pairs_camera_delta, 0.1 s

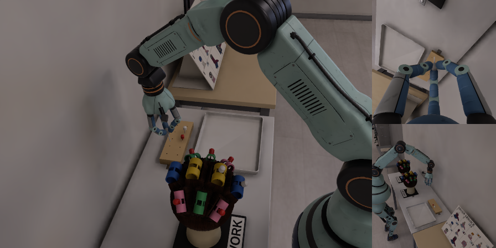R -60 14 1023, 19 72 66, -95 -2 30, 7, tips 0 -11 145, 11 6 146, -9 5 145. Base. Camera 867, -5 -75 -65

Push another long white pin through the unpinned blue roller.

position x=-6 y=+8 z=-52 rotation rx=-1.7 ry=+2.7 rz=-1.4 grip=-1 thumb thumb_x=+0 thumb_y=+17 thumb_z=-10 index index_x=-23 index_y=-14 index_z=-17 middle middle_x=+22 middle_y=-12 middle_z=-15 | base forward=+0 left=+0 turn_left=+0.0
